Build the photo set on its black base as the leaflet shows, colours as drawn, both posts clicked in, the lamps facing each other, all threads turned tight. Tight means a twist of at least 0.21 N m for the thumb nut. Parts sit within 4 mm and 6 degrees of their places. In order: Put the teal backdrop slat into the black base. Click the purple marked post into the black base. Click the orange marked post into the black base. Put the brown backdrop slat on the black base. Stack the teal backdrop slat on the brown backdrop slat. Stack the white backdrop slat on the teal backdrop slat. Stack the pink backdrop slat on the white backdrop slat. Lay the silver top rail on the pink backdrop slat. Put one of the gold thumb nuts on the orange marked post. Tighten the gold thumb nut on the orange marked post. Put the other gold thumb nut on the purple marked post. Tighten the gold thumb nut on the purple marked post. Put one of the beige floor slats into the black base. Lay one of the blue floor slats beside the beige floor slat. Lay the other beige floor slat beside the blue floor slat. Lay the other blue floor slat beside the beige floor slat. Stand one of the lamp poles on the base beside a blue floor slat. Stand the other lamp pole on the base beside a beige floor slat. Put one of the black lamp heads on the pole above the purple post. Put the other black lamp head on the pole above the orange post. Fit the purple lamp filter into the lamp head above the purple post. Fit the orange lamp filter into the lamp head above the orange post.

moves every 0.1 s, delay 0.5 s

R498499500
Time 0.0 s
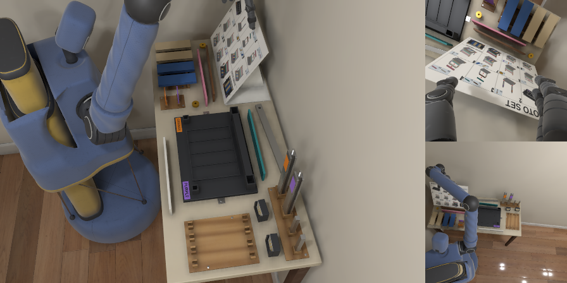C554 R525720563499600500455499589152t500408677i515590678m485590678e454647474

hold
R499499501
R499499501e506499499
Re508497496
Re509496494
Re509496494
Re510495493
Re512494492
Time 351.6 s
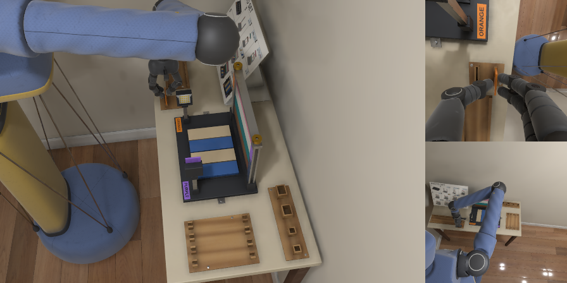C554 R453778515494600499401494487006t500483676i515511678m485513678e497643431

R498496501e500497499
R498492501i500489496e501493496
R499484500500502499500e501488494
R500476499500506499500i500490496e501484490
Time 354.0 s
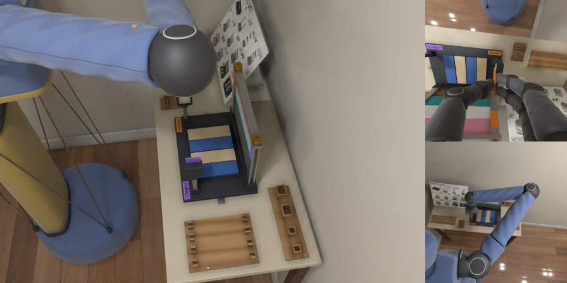C554 R472730483514599509484493598000t500487676i515508678m485509678e483611378

R499500502500501500500
R499502503500503500500
R498504503499504501500
R498504503
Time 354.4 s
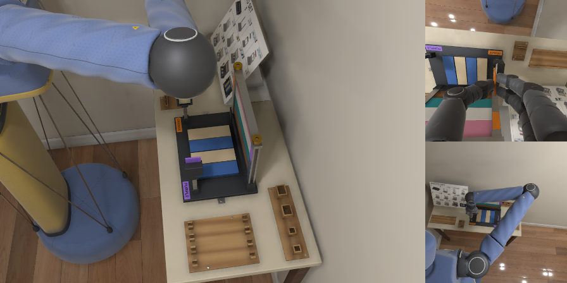C554 R472731483514599509485493599000t500487676i515508678m485509678e483611377

R498504502
R498503502
R498502503
R498501504
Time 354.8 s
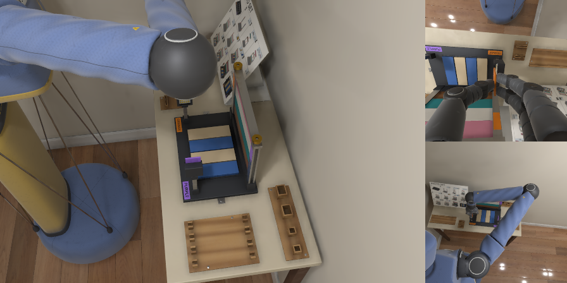C554 R473731483514599509487493599000t500487676i515508678m485509678e483612378

R498503503
R497503501
R495502500
R493501499
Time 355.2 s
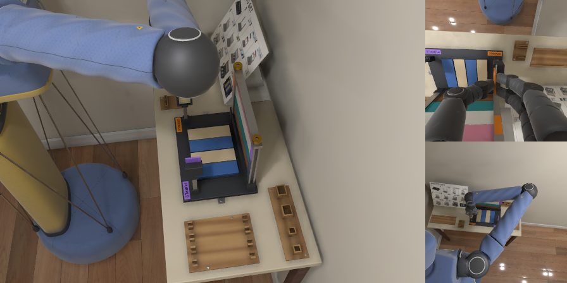C554 R472734483513599508489494599000t500487676i515508678m485509678e484613380

R495502500
R498503501
R501503501500500502500
R503502501500500504500
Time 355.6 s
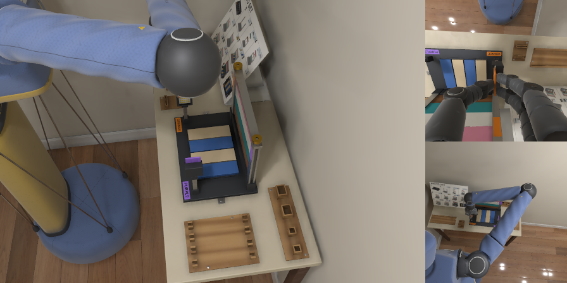C554 R472735484513599508489494599000t500487676i515508678m485509678e485614381

R504502501499500505500
R503503502499500505500i500489495
R503503502499500505500
R503503502499500506500
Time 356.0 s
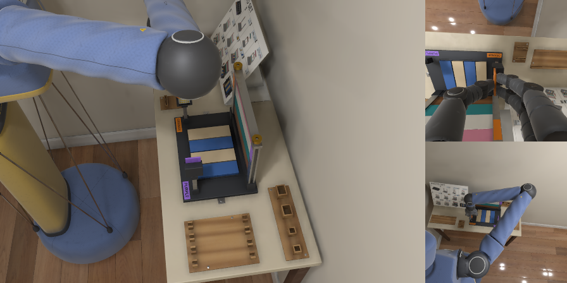C554 R471737484514599508489494599000t500487676i515508678m485509678e485616381

R502503502500500505500
R502503502500500504500e499502498
R500504501
R499504501500499501500
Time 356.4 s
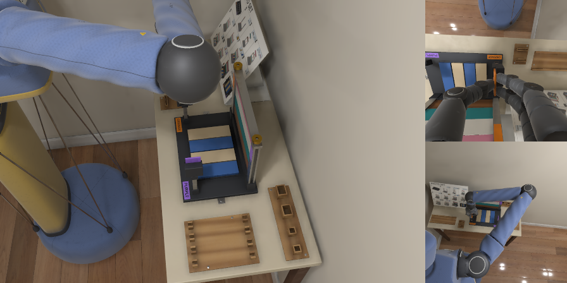C554 R472738484507600507490494599000t500487676i515508678m485509678e485617380

R498505501
R499504501
R499504501
R499503501500501499500
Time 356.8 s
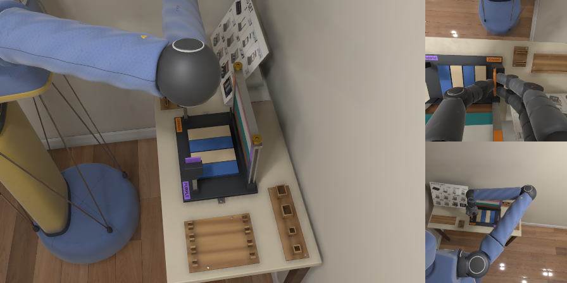C554 R474740484499600506490494599000t500487676i515507678m485509678e485618380

R498502501500502499500
R498502501
hold
hold
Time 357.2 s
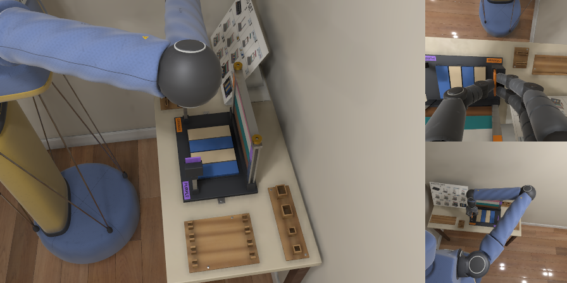C554 R474743484498600506489494599000t500487676i515507678m485509678e485620380

hold
Rt500506497i500494497m500495498
Rt500501500i500499500m500499500
Rt500499500i500501500m500501500
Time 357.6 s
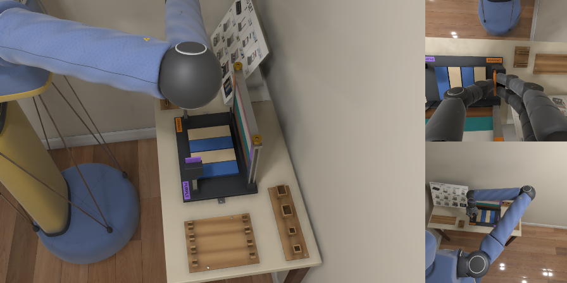C554 R474745484499600506491494599000t500487676i515507678m485509678e485621380

Rt500498500i500503500m500503500
Rt500497500i500504500m500504500
R499496501t500492500i500511500m500509500
R498487500t500490500i500513500m500512500
R497478499t500493500
R490472499
R483469498e494480494
R477464498499500501500e494477495
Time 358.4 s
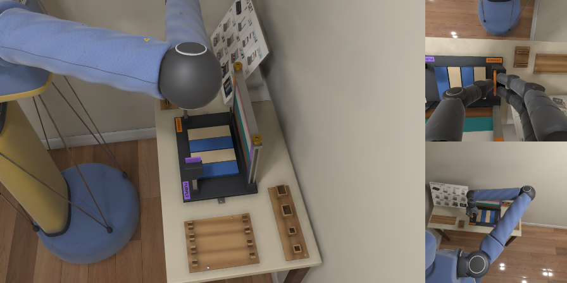C554 R474745484499600506491494599004t500484676i515510678m485512678e485621380

R476463498e493475495
R480468499e492468497
R485476499e492468499
R491487500e495481498
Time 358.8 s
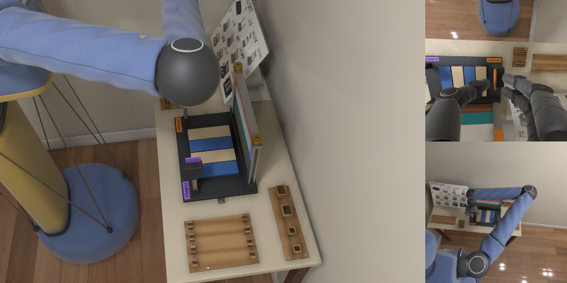C554 R473737484499600507491493599025t500475676i515522678m485523678e484617378

R496495501
hold
hold
hold
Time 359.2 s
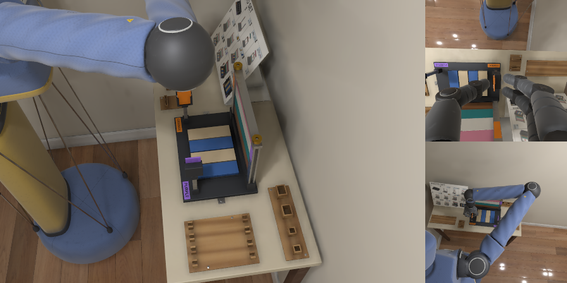C554 R463722483499600506491494599026t500475676i515523678m485523678e481604378

hold
hold
hold
hold
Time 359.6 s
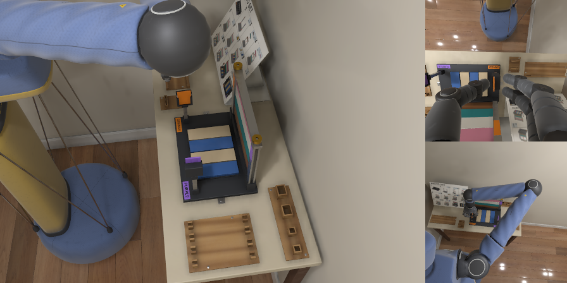C554 R462719482498600506491494599026t500475676i515523678m485523678e480599378

hold
hold
hold
hold
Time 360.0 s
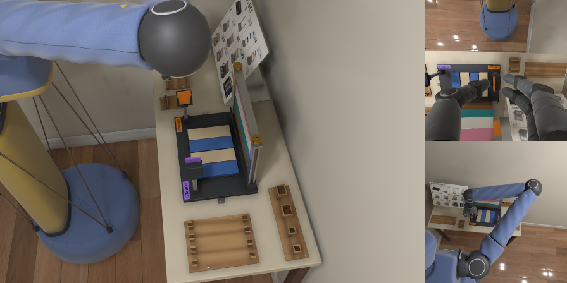C554 R461719482498600506491494599026t500475676i515523678m485523678e481599378

hold
hold
hold
hold
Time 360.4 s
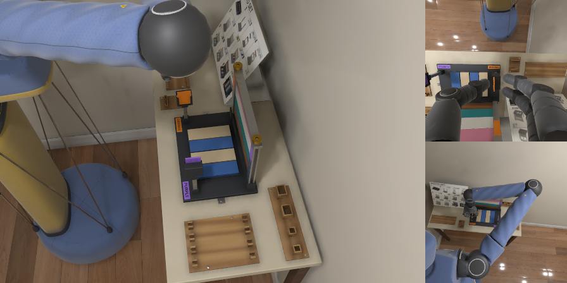C554 R462719482498600506491494599026t500475676i515523678m485523678e480599378

hold
hold
hold
hold
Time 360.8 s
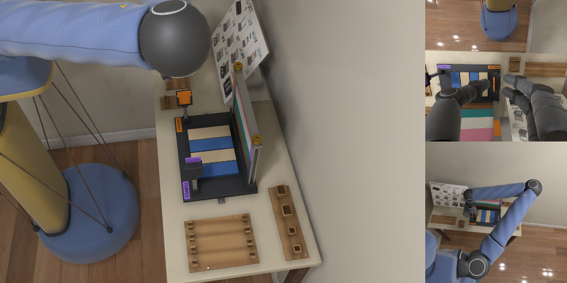C554 R462719482498600506491494599026t500475676i515523678m485523678e480599378

done
